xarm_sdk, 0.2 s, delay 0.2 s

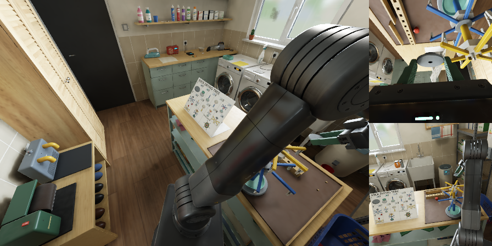R 280 -440 356, 48 34 -81, -58 81 -1, 55. Base. Camera -88 8 712, 73 10 -68, 13 -99 0
arm.set_servo_cartesian([279.6, -439.9, 355.7, -179.4, 35.9, -144.1])
arm.set_gripper_position(425)
base.move(0.0, 0.0, 0.0)

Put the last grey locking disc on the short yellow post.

arm.set_servo_cartesian([263.2, -341.8, 363.5, -180.1, 36.2, -144.5])
arm.set_gripper_position(348)
base.move(0.1, 0.0, 0.0)
